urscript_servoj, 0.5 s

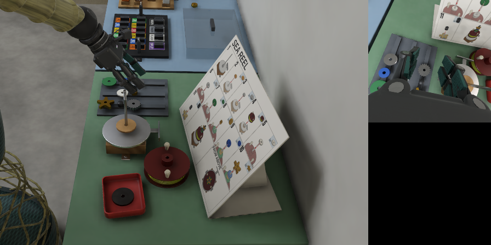R joints 153 1 59 119 -82 -42 96, 573 220 118, 59 17 -79, 29 -96 1, 56. Torso joints 417. Camera 926 -758 881, -15 73 -67, 97 25 6
servoj([2.6722, 0.0090, 1.0233, 2.0751, -1.4309, -0.7399, 1.6737])
rq_move(128)
set_torso([0.417])

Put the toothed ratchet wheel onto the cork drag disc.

servoj([2.6475, -0.0532, 0.9729, 2.1085, -1.5539, -0.6782, 1.8119])
